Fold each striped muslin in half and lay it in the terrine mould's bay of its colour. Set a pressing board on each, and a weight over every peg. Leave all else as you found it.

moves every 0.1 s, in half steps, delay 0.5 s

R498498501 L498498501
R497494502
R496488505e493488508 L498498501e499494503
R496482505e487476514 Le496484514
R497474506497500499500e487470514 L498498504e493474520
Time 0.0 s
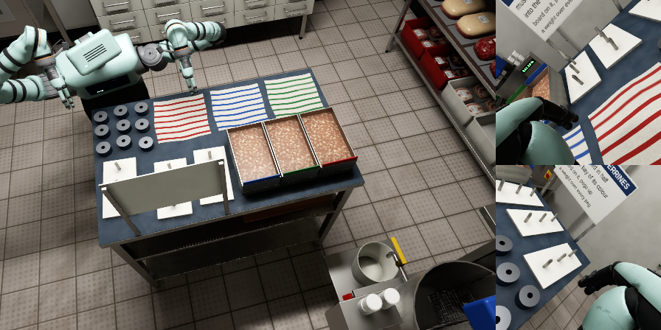C560 R339747463500600500543500410080t513490603i518589604m503590605e269737458 L440772500500600500457500590081t513510603i518411604m503410605e463769573

R496470505e489468513 Le492468526
R497468502e487464514 Le490460527
R498464501e487460514 L499500498e490454527
R498462501e488456516 Le489450525
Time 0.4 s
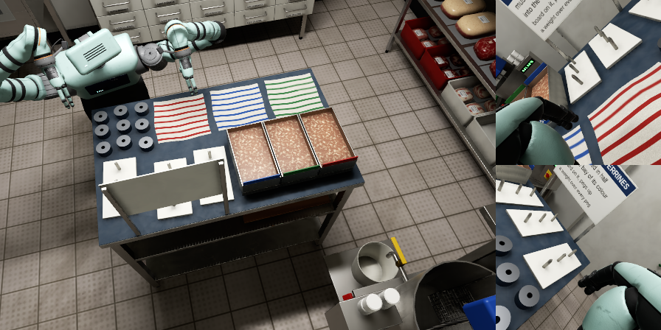C560 R339745463500600500543500410080t513490603i518589604m503590605e268736459 L440772499500600500457500590081t513510603i518411604m503410605e463768574

R498460501e490456515 Le493456520
R498458501499500498500e492456514 Le496462514
R497458499e492456514 Le501466509
R497460499e492454514 Le501470506
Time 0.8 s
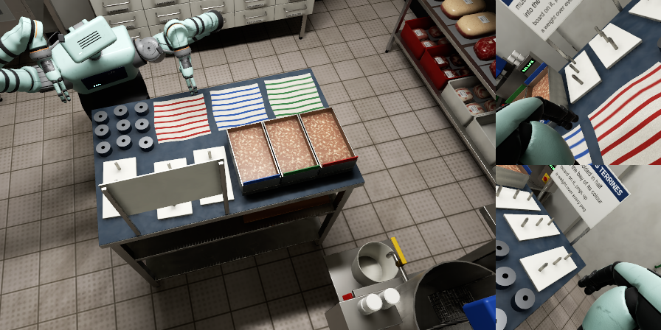C560 R339737464500600499543499410080t513490603i518589604m503590605e264725465 L440772499500600500457500590081t513510603i518411604m503410605e460757583

R499460498e494454513 Le502472503
R499462498e494456510 L498496504e504476502
R500468500e493458508 Le504478500
R500472500e495464507 L498496501e503484498
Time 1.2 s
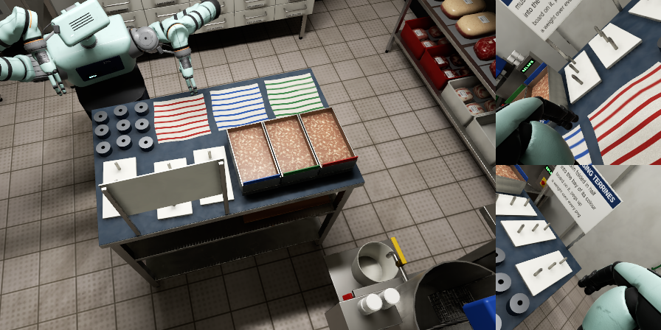C560 R339728464500600499543499410080t513490603i518589604m503590605e262714469 L440772499500600500457500590081t513510603i518411604m503410605e458747588

R497478499e497472506 Le502490496
R498482497503500501500e499480505 L498496501e502494496
R498486497e501486502 Le502496499
R499492498e502494499
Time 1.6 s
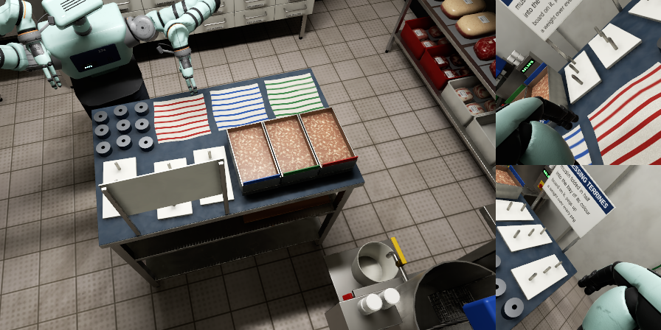C560 R339720464500600499543499410080t513490603i518589604m503590605e260704472 L440772500500600500457500590081t513510603i518411604m503410605e458740589

hold
hold
hold
hold
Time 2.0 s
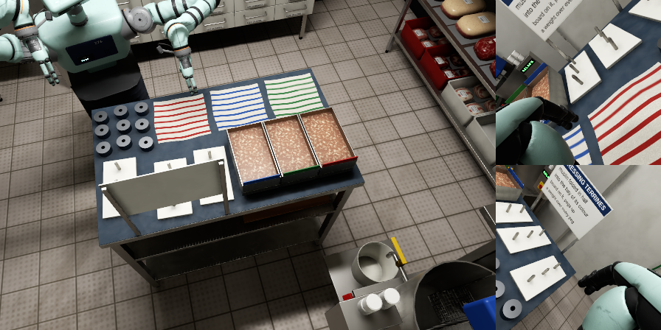C560 R339717463499600500543500410080t513490603i518589604m503590605e260699473 L440772500500600500457500590081t513510603i518411604m503410605e458738589

B500502499
B501508497
B502516494
B503524491
B504532488
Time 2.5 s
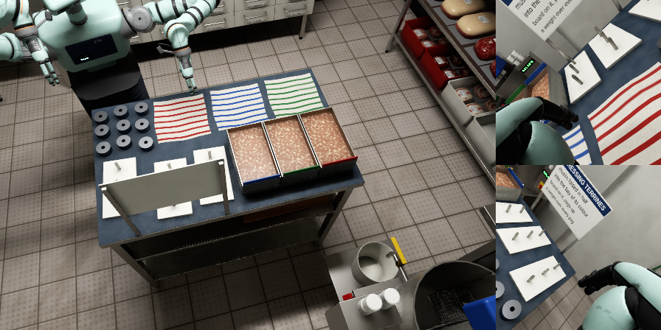C560 R340717463500600500543500410080t513490603i518589604m503590605e260698473 L440772500500600500457500590081t513510603i518411604m503410605e458737590

B505540485
B506547482
B507552480
B507557478
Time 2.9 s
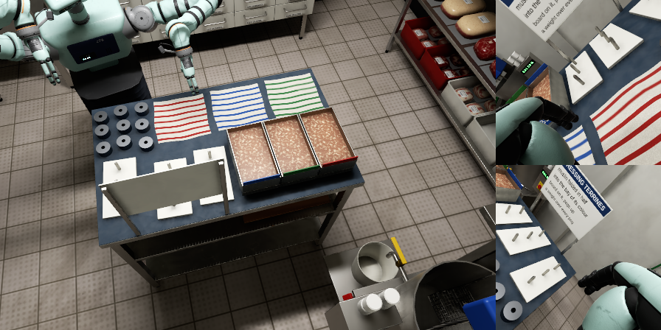C560 R343717464500600500541500409080t513490603i518589604m503590605e264698476 L444772499500600500459500591081t513510603i518411604m503410605e465738589

B508561476
B509564475
B509566475
B509568474
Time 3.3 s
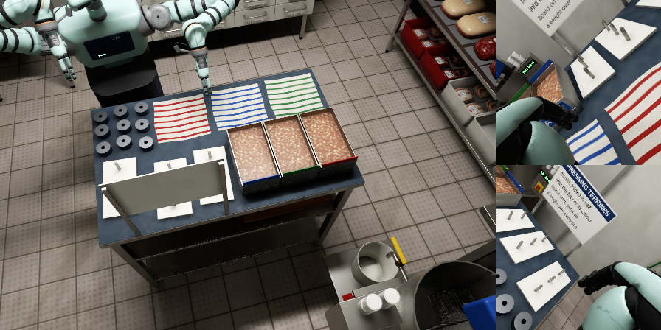C560 R357717469500600500536500407080t513490603i518589604m503590605e278698486 L460772499500600500464500593081t513510603i518411604m503410605e485738587

B509568474
B509566475
B508564475
B508560476
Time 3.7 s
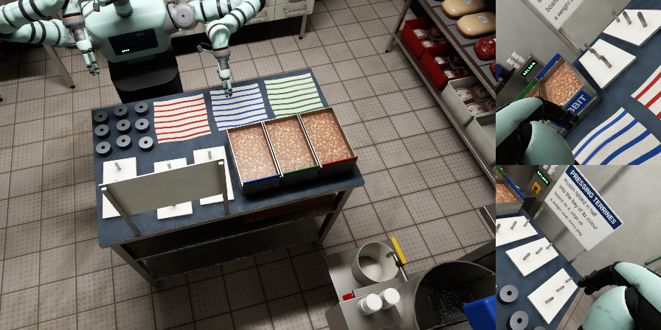C560 R377717475500600500529500404080t513490603i518589604m503590605e299698498 L481772497500600500471500596081t513510603i518411604m503410605e513738583

B507556478
B507552481
B506546483
B505539485
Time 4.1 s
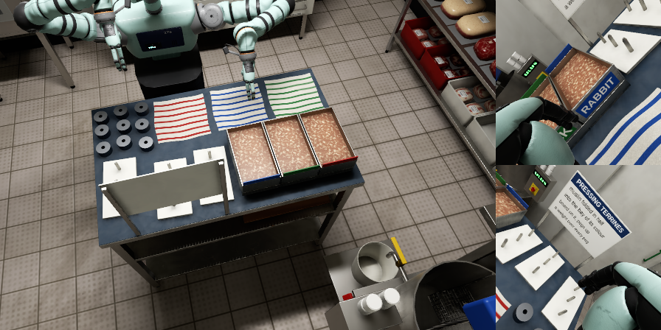C560 R398717480499600500521500402080t513490603i518589604m503590605e322698509 L504772493500600500479500598081t513510603i518411604m503410605e542737576

B504532487
B503524490
B502515494
B501507498
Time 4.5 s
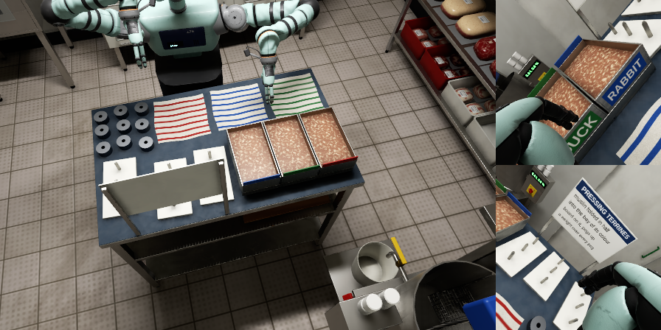C560 R413717482500600500516500401080t513490603i518589604m503590605e336699514 L519772489500600500484500599081t513510603i518411604m503410605e560738571

hold
R495498503
hold
hold
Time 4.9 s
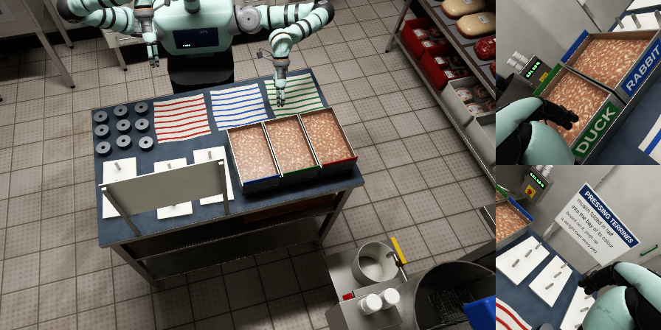C560 R422717483499600500512500401080t513490603i518589604m503590605e349699519 L529772486500600500488500599081t513510603i518411604m503410605e575738565

hold
R501498502
R505504504502498496500
R516510507508498491500e505504493
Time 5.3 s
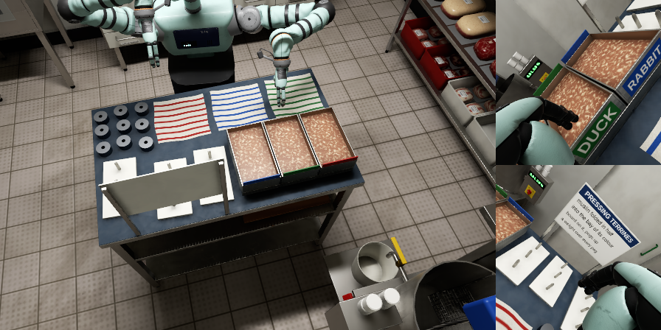C560 R422717483500600500512500401080t513490603i518589604m503590605e350698519 L529772486500600500488500599081t513510603i518411604m503410605e575737566

R531518510513496486500e510502490
R547524517519496480500e512506484
R558530524525496476500e516508479
R569536532533498469500e518512476
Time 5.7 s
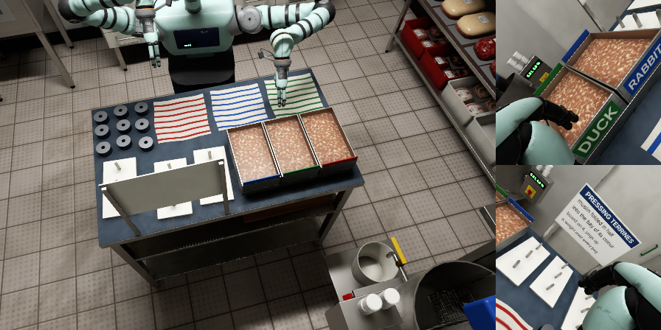C560 R423717483501600501513501401080t513490603i518589604m503590605e350699518 L529772486500600500488500599081t513510603i518411604m503410605e575737566

R580536542543502462500e519514473
R587530551556506456500e521518469
R592522560567514452500e522522466
R597510564580522451500e522524466
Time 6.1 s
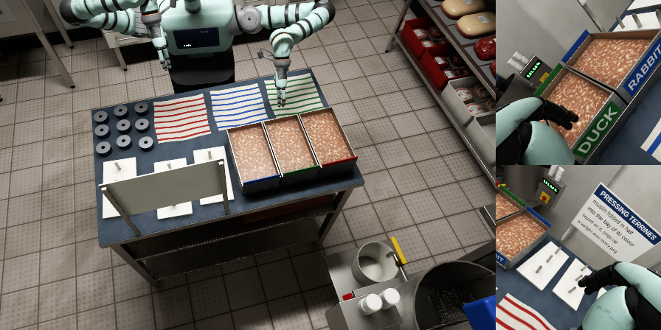C560 R432722486512598513516511402080t513490603i518589604m503590605e351699516 L529772486500600500488500599081t513510603i518411604m503410605e575737566

R596494562594530451500e527528463
R594480552608540454500e528536461
R590470531620548461500e530540460
R583466503632556468500e528544461
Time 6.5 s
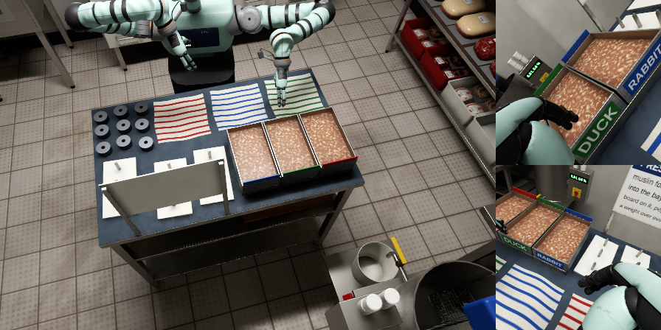C560 R454730499544575550520546413080t513490603i518589604m503590605e357703509 L529772486500600500488500599081t513510603i518411604m503410605e575737566

R574470476641560476500e529546462
R559480454643562484500e527546466
R544494440643560492500e522540474
R528510440637556497500e518536478
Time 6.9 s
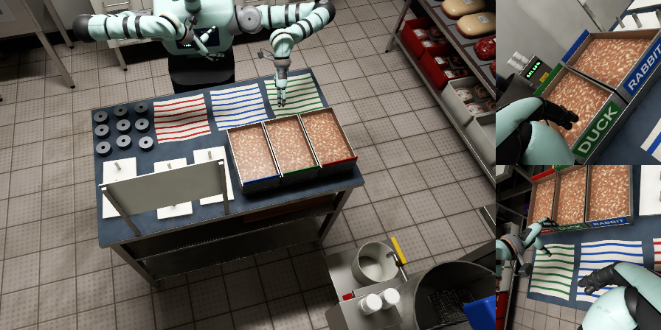C560 R477725510577505564524590464080t513490603i518589604m503590605e364709501 L529772486500600500488500599081t513510603i518411604m503410605e575737566

R513522451627552503500
R501532465616548509500
R492552479610546515500
R487566489603544519500e511514491
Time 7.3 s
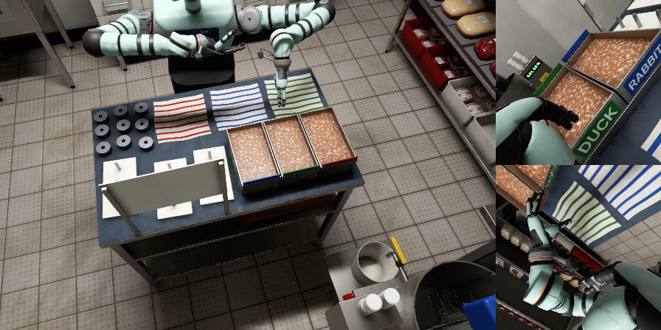C560 R492719499590457495539578550080t513490603i518589604m503590605e370717495 L529772486500600500488500599081t513510603i518411604m503410605e575737566

R479576503595542524500e508514491
R471582517587538531500e508510493
R465582527579536533500e506508494
R461574536567532533500e507506496
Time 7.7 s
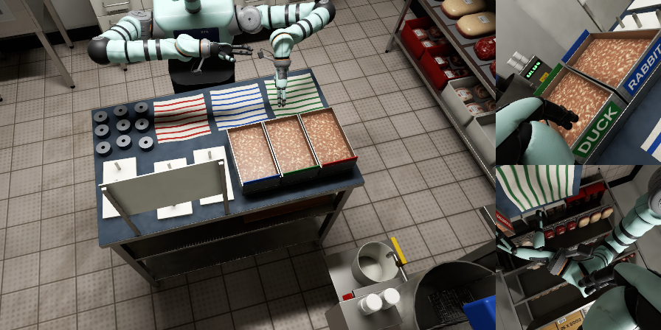C560 R493727489580490441559525576080t513490603i518589604m503590605e372721493 L529772486500600500488500599081t513510603i518411604m503410605e575737566

R458564543558528533500e505504497
R457554546551524533500e505504497
R459546545542520529500e508506498
R465536539533516525500e505506497
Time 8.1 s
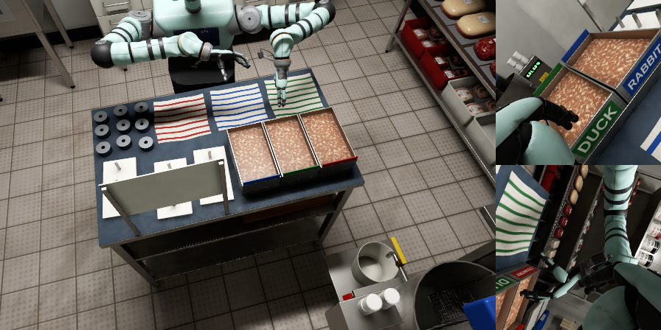C560 R486749490550558436583488554080t513490603i518589604m503590605e374724491 L529772486500600500488500599081t513510603i518411604m503410605e575737566

R470524531526512522500e505506497
R476516523518508515500e503506498
R485508513509504508500e502504499
R492500507505502504500e499504498
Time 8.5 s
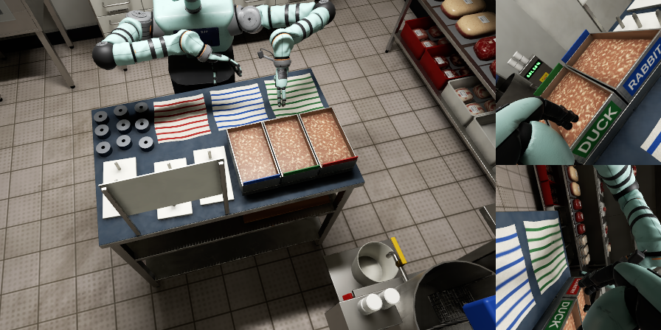C560 R476764500522588457594492533080t513490603i518589604m503590605e375725490 L529772486500600500488500599081t513510603i518411604m503410605e575737566

hold
hold
hold
hold
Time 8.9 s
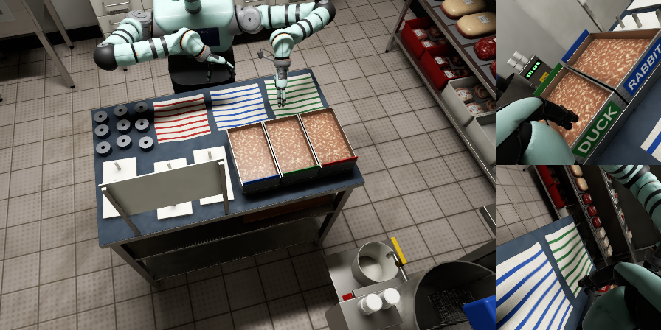C560 R471768506509595469597499526080t513490603i518589604m503590605e375726490 L529772486500600500488500599081t513510603i518411604m503410605e575737566

hold
R498496504
R496494505
hold
hold
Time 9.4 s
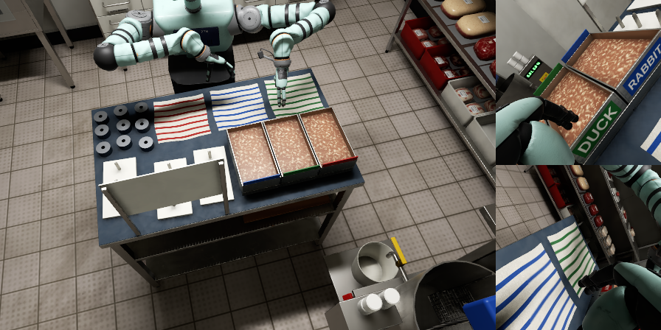C560 R471769506508595470597500525080t513490603i518589604m503590605e375726490 L529772486500600500488500599081t513510603i518411604m503410605e575737566

R499498503 L495498503499504498500
R500500504 L492498502496508498500
R504504507t500506502i500496501m500498500 L487498501495512496500t500494501i500504501m500502500
R505506509t500502501i500498501 L480500502494518494500t500498501i500502501
R506508510t500509502i500495501m500496500 L476502502492524493500t500490502i500507502m500506500
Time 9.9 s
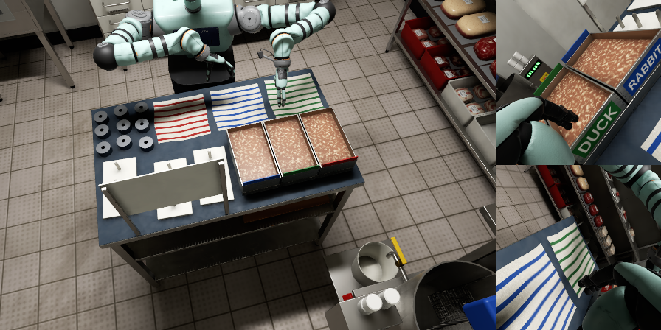C560 R471768506508595470597500525080t513490603i518589604m503590605e375725490 L529772486500600500488500599081t513510603i518411604m503410605e575737566

R507512512t500501500i500499500 L473500502491526492500t500499500i500501500m500503500
R509512511t500503501i500497501m500499500 L472500504491526492500t500501500
R509510511t500499500i500499500m500498500 L472502504491528492500t500502499i500500499m500501500
R509510511t500504501i500496501m500498500 L473502502491528492500
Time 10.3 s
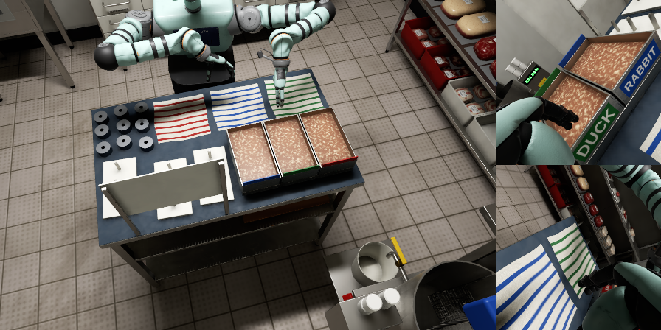C560 R472769507508595470597500525080t513492604i518587605m503589605e377726490 L527772486502600498496503600081t513507604i518413605m503411605e575738566

R509512511t500499499i500500499m500498500 L471502503491528492500t500498500i500502500m500503500
R509512511t500506501i500497501m500497500 L471502503491528492500t500493501i500505501m500503500
R507510512t500520501i500488501m500492500 L473502502492528493500t500497500i500502500
R509510511t500500499i500499500m500499500 L474502503491528492500t500496500i500503500
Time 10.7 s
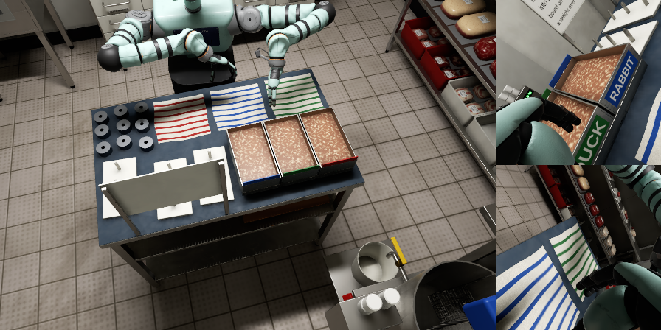C560 R474772509508595470597500525076t513496605i518584606m503586605e380727489 L522773486508599490516509598078t513506605i518415605m503415605e576739566

R509510511t500508500i500495500m500497500 L474502503491526492500t500490501i500507501m500504500
R508510509t500490498i500506498m499500500 L474504503491526492500t500497500i500502500m500502500
R507512512t500500499i500501500m500497500 L473504502491528492500t500501500m500502500
R509512511t501515499i500491500m500492500 L473502502491528492500t500501500i500499500m500501500
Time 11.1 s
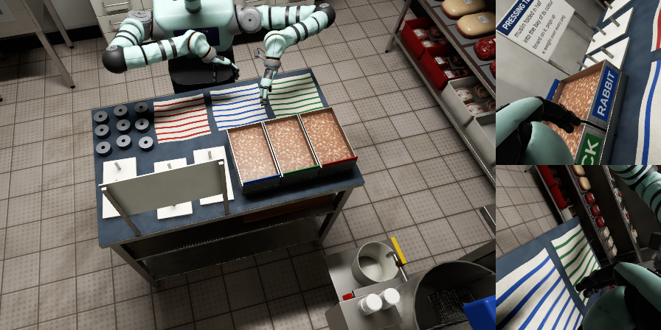C560 R476775511508595470597500525072t513498605i518582606m503583605e383728489 L517774486511598482535514593073t513503605i518418605m504418605e576741565

R509512511498500501500t500499499i500498499m500498500 L473502502491528492500t500501499m500503500
R509512511t500506500i500496500m500496500 L473508502491528492500t500493500i500505500
R507514512t499492499i500503499m500501500 L473514502492528491500t500501499i500500499
R506518510 L473520497493526488500t500496500i500500499m500502500
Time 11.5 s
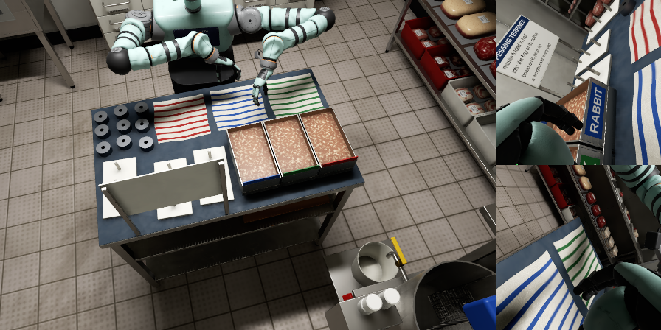C560 R478778513508595470597500525059t513506606i518576606m503579605e386729488 L512776486512595472555517582060t513495605i518424606m504421605e576744563

R505520509t500496500i500500499m500499500 L472526495494526485500t500485499i500507500m500507500
R505522509t500499500m500499500 L471530494494526485500t500498500i500502500m500501500
R507524508t500502500i500498500m500497500 L473532493494524485500t500493500i500508500m500504500
R507524508t500507500i500496500m500498500 L474534494494524485500t500507500i500499500m500501500
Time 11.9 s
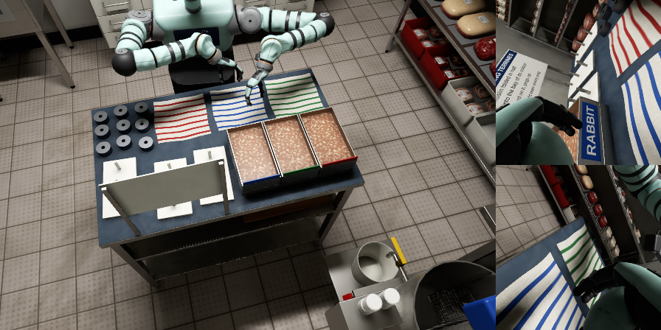C560 R481782515507595470597501525051t513510605i518573606m503574605e391731488 L505778485511592462574518565058t513495605i518425606m504423605e576751560

R505524509t500502500i500498500m500498500 L474534494494526485500t500504500i500499500m500502500
R504520507t500505500i500495500m500498500 L476530495496522486500i500498500
R502516508t500499500i500500501 L479524496496518489500m500501500
R501512506i500501500 L485516497497514490500i500501500
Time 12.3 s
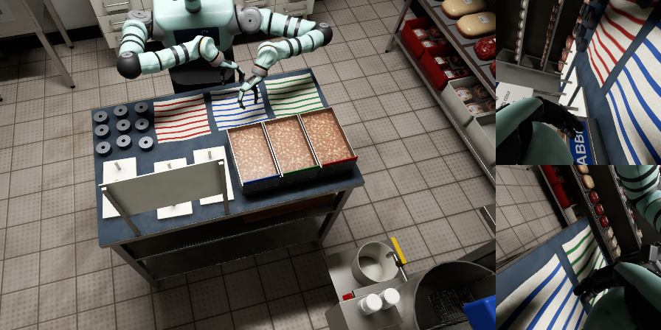C560 R483786517507595470597501525056t512505605i518573605m503574605e394734487 L500783484512589456586513549046t513487604i518429605m504427605e575757554

R500506504 L490508499499508494500
L494502501499504498500
hold
hold
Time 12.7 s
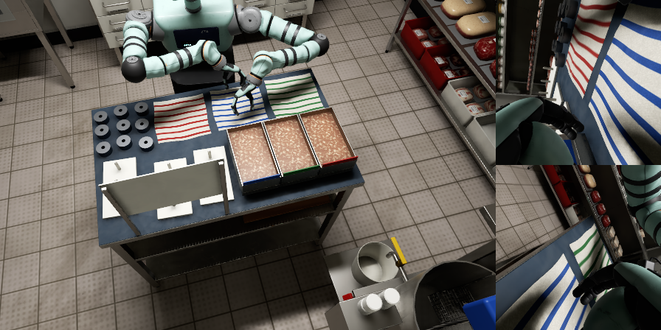C560 R484792518507595470597501525049t513509605i518570605m503572605e397738487 L495792482514585450595504532050t513491605i518429605m504429605e572765548

hold
hold
hold
L497494502
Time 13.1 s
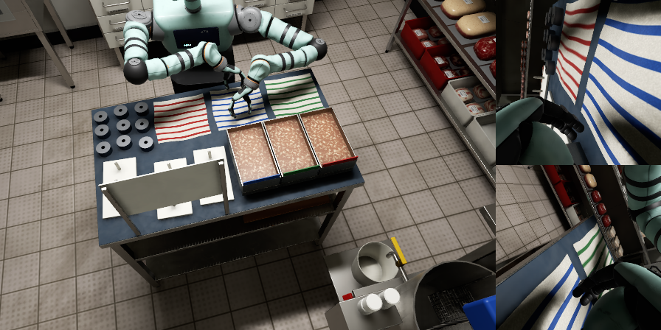C560 R485794518507595470597500525050t512508605i518571605m503571605e398740487 L493795481514584447597500525050t513492605i518429605m504429605e571767546

hold
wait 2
R498500501 L499498503
R498504501 L499502503
R498508504502500499500 L498508504499500503500
